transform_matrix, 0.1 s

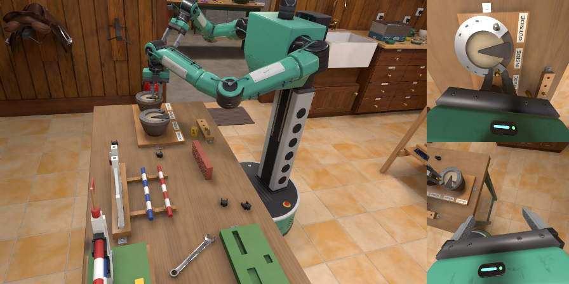R 456 -414 266, 56 12 -82, 20 -98 0, 110. L 642 -81 123, 0 1 -100, -93 38 0, 21. Base. Camera 1030 1105 698, -43 -72 -55, -88 46 9
right matrix: 0.802 0.204 0.562 0.456 0.167 -0.979 0.118 -0.414 0.574 -0.001 -0.819 0.266; gripper: 0.110
left matrix: -0.379 -0.926 0.002 0.642 -0.926 0.379 0.006 -0.081 -0.006 0.000 -1.000 0.123; gripper: 0.021
base: 0.000 0.000 0.000

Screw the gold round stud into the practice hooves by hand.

right matrix: 0.802 0.204 0.562 0.456 0.167 -0.979 0.117 -0.414 0.574 0.000 -0.819 0.266
left matrix: -0.378 -0.926 0.001 0.643 -0.926 0.378 0.006 -0.081 -0.006 0.001 -1.000 0.123; gripper: 0.000
